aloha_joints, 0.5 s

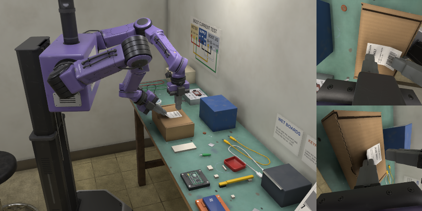R joints 118 11 46 132 9 77 18, 433 -10 94, 74 21 -64, 62 18 77, 0. L joints 105 15 67 87 -50 -86 18, 505 10 111, 2 1 -100, -96 -27 -2, 0. Torso joints 735. Base. Camera 380 -1312 779, 2 89 -45, 100 -3 -1
[1.832, 0.256, 1.171, 1.525, -0.879, -1.497, 0.322, 0.00, 2.063, 0.195, 0.803, 2.306, 0.161, 1.350, 0.318, 0.00, 0.735, 0.000, 0.000, 0.000]

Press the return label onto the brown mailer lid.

[1.798, 0.243, 1.142, 1.530, -0.930, -1.441, 0.322, 0.00, 2.062, 0.195, 0.803, 2.307, 0.160, 1.349, 0.318, 0.00, 0.735, 0.000, 0.000, 0.000]
